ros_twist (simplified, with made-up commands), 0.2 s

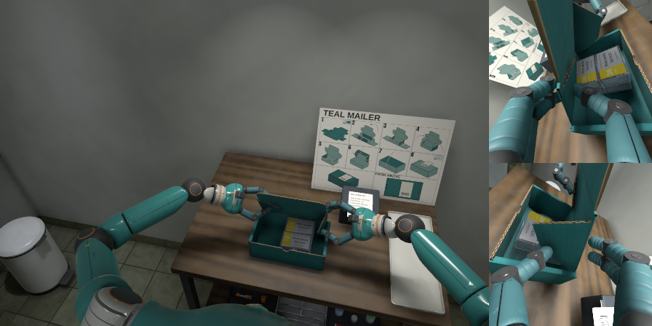R 559 -107 929, 28 87 -41, 82 1 57, 49, tips 0 -34 145, 12 32 147, -12 32 147. L 569 70 942, 29 -86 -41, -83 -1 -56, 4, tips 0 10 144, 12 -11 145, -12 -9 145. Base. Camera -189 -107 1791, 72 23 -65, 26 -96 -6

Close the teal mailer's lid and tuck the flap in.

right_twist: {linear: {x: -0.005, y: -0.059, z: 0.011}, angular: {x: 0.00, y: 0.00, z: 0.00}}
right_gripper: {position: 0.049}
right_thumb: {thumb_x: 0.000, thumb_y: 0.000, thumb_z: 0.000}
right_index: {index_x: 0.000, index_y: 0.000, index_z: 0.000}
right_middle: {middle_x: 0.000, middle_y: 0.000, middle_z: 0.000}
left_twist: {linear: {x: 0.000, y: 0.000, z: 0.000}, angular: {x: 0.00, y: 0.00, z: 0.00}}
left_gripper: {position: 0.000}
left_thumb: {thumb_x: 0.000, thumb_y: 0.006, thumb_z: 0.003}
left_index: {index_x: 0.000, index_y: -0.006, index_z: 0.005}
left_middle: {middle_x: 0.000, middle_y: 0.000, middle_z: 0.000}
cmd_vel: {linear: {x: 0.000, y: 0.000}, angular: {z: 0.00}}
